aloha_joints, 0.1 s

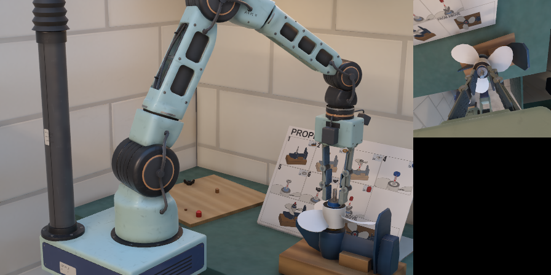R joints 17 21 -13 104 5 56 -31, 441 -212 213, -1 0 -100, 0 -100 0, 30. Torso joints 382. Base. Camera -878 -900 744, 75 61 -26, 63 -77 0
[0.293, 0.362, -0.221, 1.818, 0.089, 0.981, -0.548, 0.22, 0.382, 0.000, 0.000, 0.000]

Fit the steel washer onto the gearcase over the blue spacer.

[0.293, 0.362, -0.221, 1.818, 0.089, 0.981, -0.548, 0.31, 0.382, 0.000, 0.000, 0.000]
